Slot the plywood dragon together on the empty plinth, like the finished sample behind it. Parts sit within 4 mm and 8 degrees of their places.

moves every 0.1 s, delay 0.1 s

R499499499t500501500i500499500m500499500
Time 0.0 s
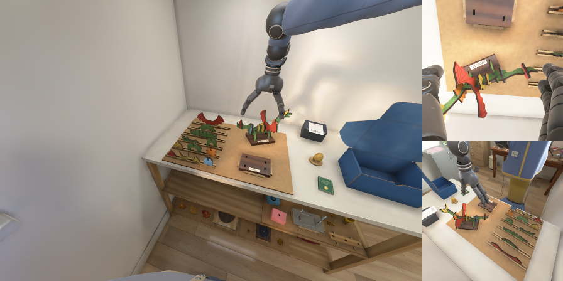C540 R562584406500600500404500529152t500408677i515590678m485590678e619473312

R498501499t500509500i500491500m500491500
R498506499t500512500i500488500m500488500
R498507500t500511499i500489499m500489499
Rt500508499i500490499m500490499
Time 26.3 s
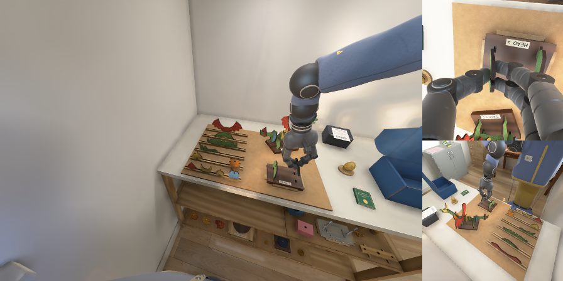C540 R593616352527596494406528522000t500488675i515509677m485509677e638472297

R501515498500503499500
R499508499
hold
hold
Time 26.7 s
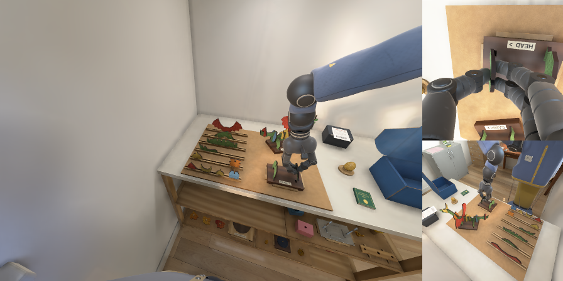C540 R594622351528596493408529526000t500488675i515509677m485509677e638476300

hold
R499499500
R499501500500500502500
R499503500501500504500
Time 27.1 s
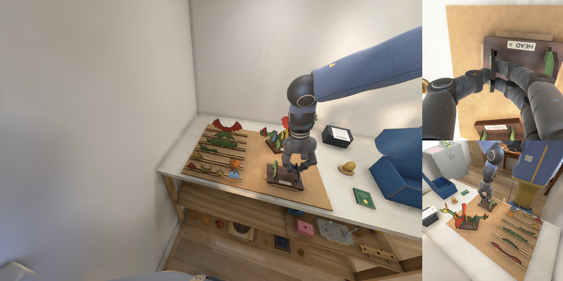C540 R594623351527596493408528526000t500488675i515509677m485509677e639477300

R499504499502500504500
R499504499
R498503499
R496502501
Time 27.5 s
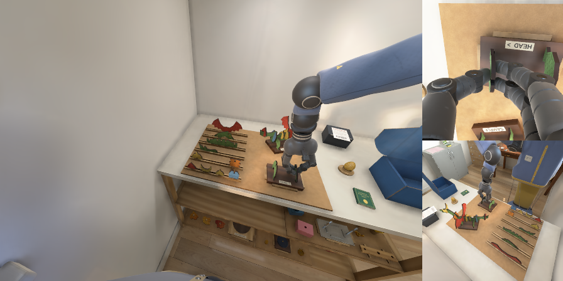C540 R594625351524597495407524527000t500488675i515509677m485509677e642479299

R496500501500499502500
R500498499502499507500e531519483
R504497497504500512500t500527486i500478489m500478489e551531468
R507498496504500513500e552531463
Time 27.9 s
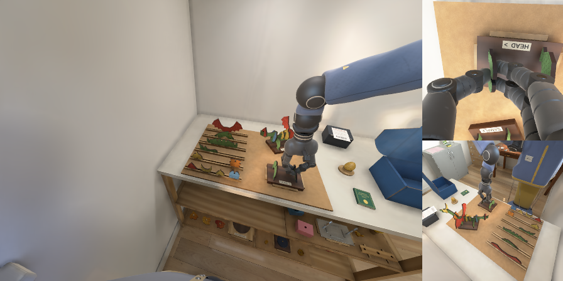C540 R595625351515599497405515527000t500488675i515510678m485510678e653485292

R506499497504500513500e545532464
R504499499504500511500e542536466
R505500498503500510500e537535468
R504502498502500508500
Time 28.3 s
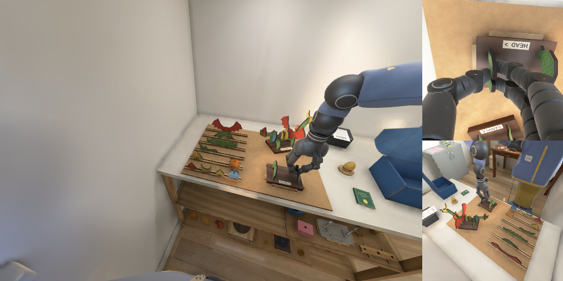C540 R596625351501600501404500527000t500488675i515510678m485510678e666494282

R502503499501500505500
R500503499
R499503499
R499502499
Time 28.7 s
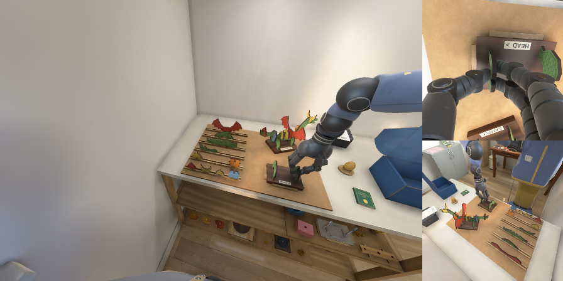C540 R597627350494600502404494527000t500488675i515510678m485510678e673501276

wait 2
Rt500519491i500484492m500484493
Rt500506498i500495498m500495498
Rt500499500i500501500m500501500
Rt500498500i500502500m500502500
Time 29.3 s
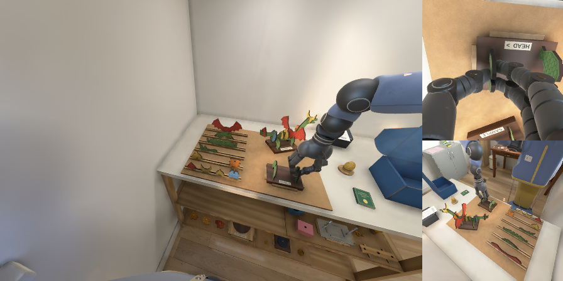C540 R597627351494600503404494527001t500487676i515511678m485510678e673501276

Rt500497500i500503500m500503500
Rt500497500i500503500m500504500
Rt500497500i500503500
Rt500499500i500504500m500504500
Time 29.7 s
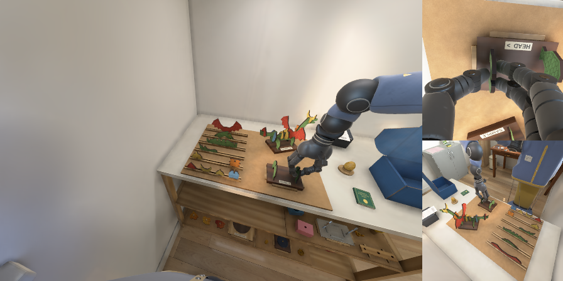C540 R597627350494600502404494527007t500484676i515514678m485513678e673502276

Rt500499500
hold
Rt500499500
hold
hold
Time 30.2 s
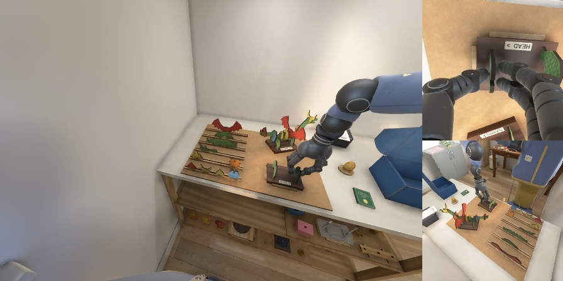C540 R597627350494600502404494527013t500482676i515517678m485517678e673502276

R499490499t500499501
R500479499
R498466501500495500500e497484490
R495458503500490499500e492477493
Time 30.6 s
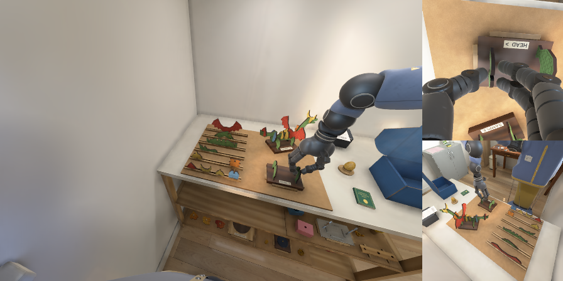C540 R597620350494600503403494524014t500481677i515517678m485517678e672498273

R486456510500485499500e486474502
R477460516500482499500e480475512
R470468521499481499500e475478522
R466474524499481499500e472481528
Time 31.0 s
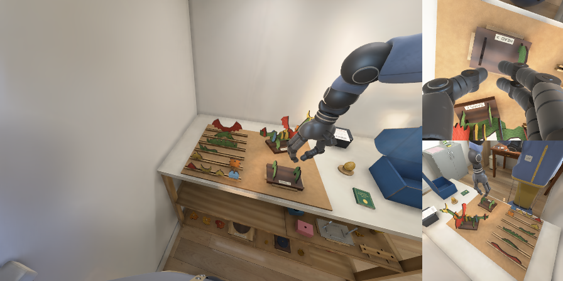C540 R590604357495600501400495501014t500481677i515517678m485517678e664487278

R463481526500481500500e470484531
R460486527500481500500e468486533
R460491527500481500500e467489534
R459494527501481500500e466492534
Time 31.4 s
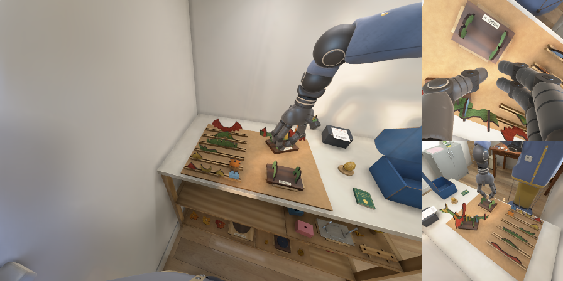C540 R574598368496600499404495473014t500481677i515517678m485517678e650480291

R459496528501481500500e465494534
R459498527501481500500e464496533
R459500528501481500500e463499533
R459502527501481500500e462500532
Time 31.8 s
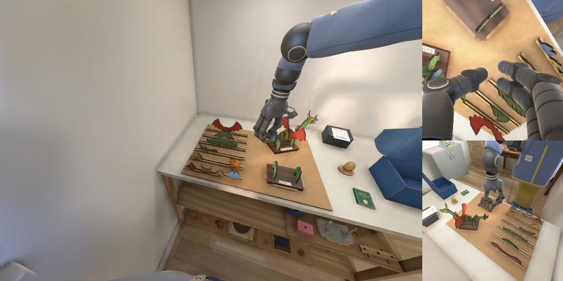C540 R557597379496600498415496448014t500481677i515517678m485517678e634477305

R459505527501481500500e460501531
R460506527501482499500
R460508527501482500500
R460509527501481500500
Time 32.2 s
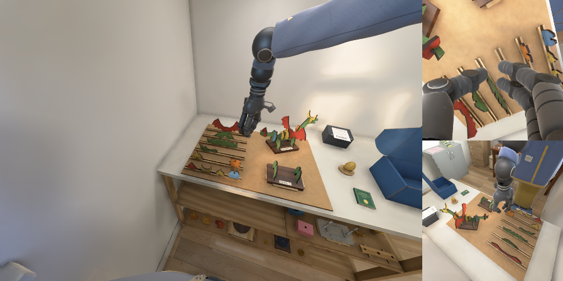C540 R541600391498600497432497427014t500481677i515517678m485517678e616477317

R461512527501481500500e458506527
R461514526502481500500e457507525
R462516525502481500500e459510524
R465519523502482500500e461514523
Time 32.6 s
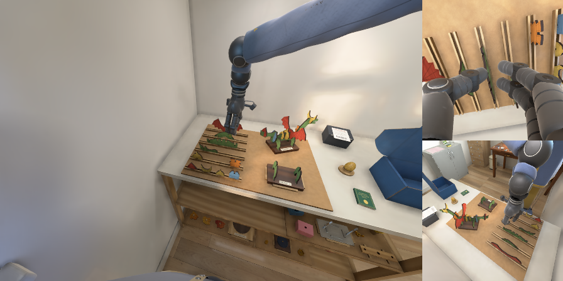C540 R525607402499600498455497411014t500481677i515517678m485517678e598479328

R471522519501485500500e468515520
R479524514501488500500
R488521507501493500500
R495516502
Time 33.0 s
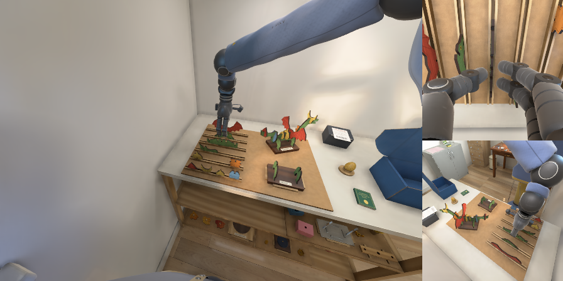C540 R516616408500600498472498404014t500481677i515517678m485517678e587485334

R499508500
R500502499501500500500
hold
hold
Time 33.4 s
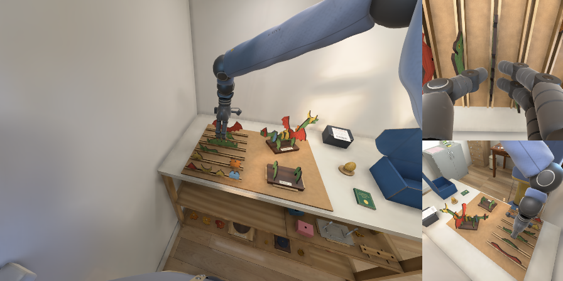C540 R516619408499600498472498404014t500481677i515517678m485517678e587486335

R498504499501500500500t500497500i500503500m500503500
R498511499
R498518498501500500500
R498522498
